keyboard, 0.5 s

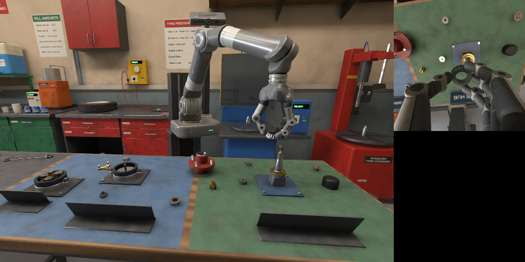R 281 182 663, -1 100 1, 96 1 -26, 40, tips 0 -27 175, 30 18 176, 0 36 179, -30 17 175. Base. Camera 1261, 0 26 96, 100 1 0

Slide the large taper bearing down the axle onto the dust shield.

> d32 f15 s5 x15
